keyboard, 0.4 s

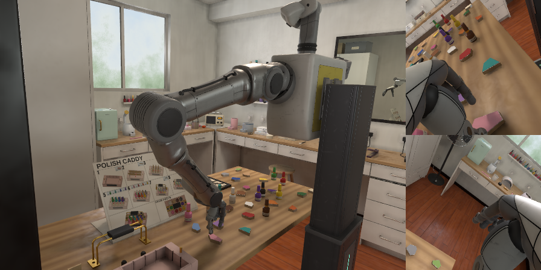R 316 91 1623, -2 100 2, -71 -2 71, 104, tips 9 -10 133, 25 112 135, 6 113 135, -11 113 131. L 66 522 913, 1 100 2, -58 2 -81, 25, tips 14 -22 134, 16 -79 135, 7 -47 80, -11 -44 71. Base. Camera 579, 1 19 98, 100 -3 0

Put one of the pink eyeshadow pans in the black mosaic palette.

L> a1 f27 w1
